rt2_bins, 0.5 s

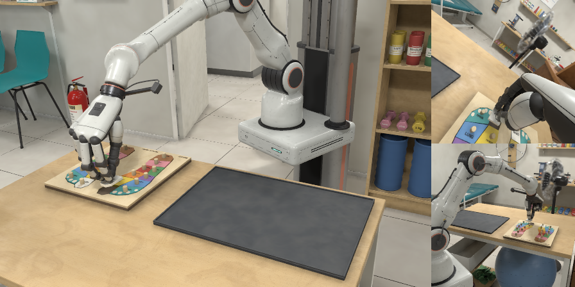R 777 98 72, 1 0 -100, 91 42 1, 1, tips 21 55 177, 34 77 179, 9 78 178, -14 58 88, -30 56 79. Camera 1140 1082 588, -53 -74 -40, -80 60 -4

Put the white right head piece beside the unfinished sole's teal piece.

0 133 119 115 128 128 128 255 128 128 128 128 128 128 128 128 128 128 128 128 128 128 128
